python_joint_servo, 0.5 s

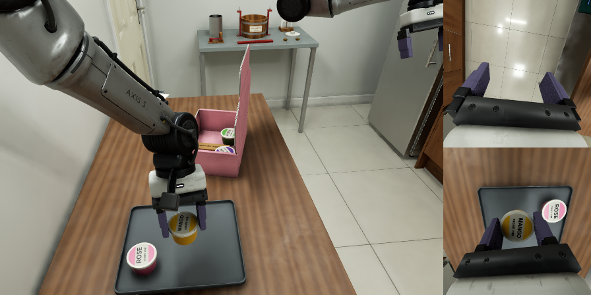R joints -23 61 -61 103 -15 -52 140, 61 -424 962, 20 -26 -95, -79 -61 0, 57. L joints 1 11 -4 108 27 -86 126, 452 219 1140, 33 -30 -89, -86 -49 -15, 94. Torso joints 733. Base. Camera 284 -740 1401, -34 74 -58, 92 40 -1
right.servo_j([-0.401, 1.073, -1.073, 1.791, -0.268, -0.909, 2.439])
right.gripper.move(0.057)
left.servo_j([0.015, 0.193, -0.061, 1.886, 0.468, -1.496, 2.207])
left.gripper.move(0.094)
torso.move(0.733)
base.move(0.000, 0.000, 0.000)

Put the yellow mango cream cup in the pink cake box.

right.servo_j([-0.432, 0.996, -1.196, 1.992, -0.460, -1.127, 2.210])
right.gripper.move(0.056)
left.servo_j([0.015, 0.193, -0.062, 1.887, 0.468, -1.497, 2.208])
